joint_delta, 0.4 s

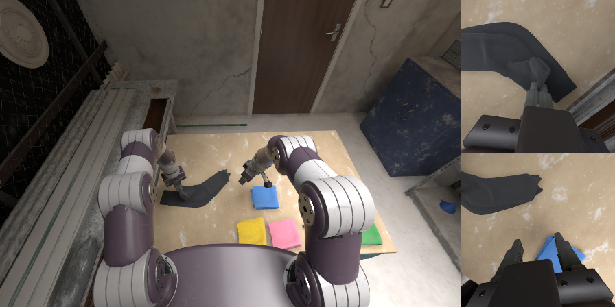R joints -9 37 61 54 39 18 -73, 508 -76 971, 20 23 -95, 72 -70 -2, 60. L joints 10 66 21 70 3 26 -161, 485 255 913, -6 -3 -100, -52 86 0, 5. Torso joints 913. Base. Head 0 52. Camera 19 1 1783, 62 0 -79, 0 -100 0

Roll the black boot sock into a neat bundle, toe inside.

L522556483447480514486502
